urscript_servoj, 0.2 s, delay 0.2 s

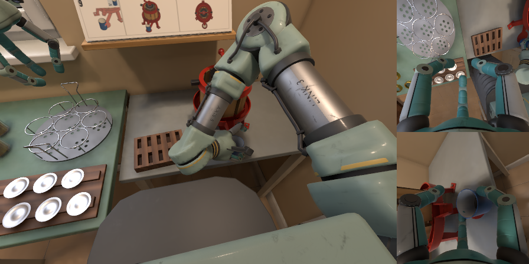R joints 105 2 -131 132 -148 134 138, 386 -202 78, 41 -73 -55, -29 47 -83, 67, tips 0 -47 147, 35 18 148, -34 18 148. L joints 130 46 -106 91 -97 116 -66, 485 259 329, 6 -15 -99, 31 -94 16, 37, tips 0 27 146, 22 -13 146, -23 -13 146. Torso joints 253. Base. Head -11 51. Camera 100 -13 523, 61 -12 -78, -19 -98 0
servoj([1.8386, 0.0363, -2.2924, 2.3086, -2.5762, 2.3423, 2.4122]) # right
rq_move(135) # right
set_thumb([0.000, -0.047, 0.147]) # right
set_index([0.035, 0.018, 0.148]) # right
set_middle([-0.034, 0.018, 0.148]) # right
servoj([2.2693, 0.8060, -1.8506, 1.5883, -1.6997, 2.0241, -1.1440]) # left
rq_move(189) # left
set_thumb([0.000, 0.027, 0.146]) # left
set_index([0.022, -0.013, 0.146]) # left
set_middle([-0.023, -0.013, 0.146]) # left
set_torso([0.253])
set_base([0.000, 0.000, 0.0000])
set_head([-0.1946, 0.8915])

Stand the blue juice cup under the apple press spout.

servoj([1.8469, 0.0413, -2.3201, 2.2158, -2.5837, 2.2934, 2.3446]) # right
rq_move(161) # right
set_thumb([0.000, -0.048, 0.147]) # right
set_index([0.027, 0.016, 0.147]) # right
set_middle([-0.027, 0.017, 0.147]) # right
set_thumb([0.000, 0.028, 0.147]) # left
set_base([0.000, 0.000, -0.0003])
